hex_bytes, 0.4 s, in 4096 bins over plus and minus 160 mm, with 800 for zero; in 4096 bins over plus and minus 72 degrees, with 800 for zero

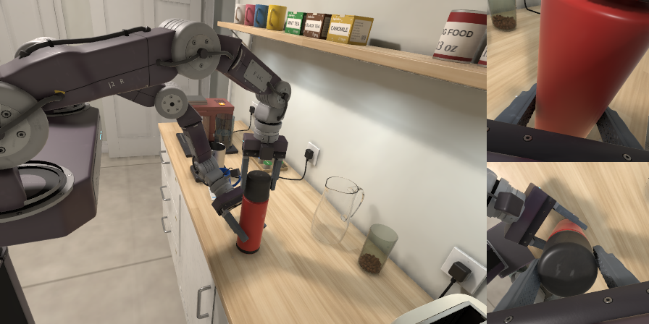R 87 412 664, 0 100 0, 100 1 10, 73. L 94 577 657, 65 47 -60, -68 0 -73, 74. Camera 647, 5 46 89, 99 -11 0

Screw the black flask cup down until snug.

7FE7FB7FF7F780A9898C37FB7FE8078008008008AD
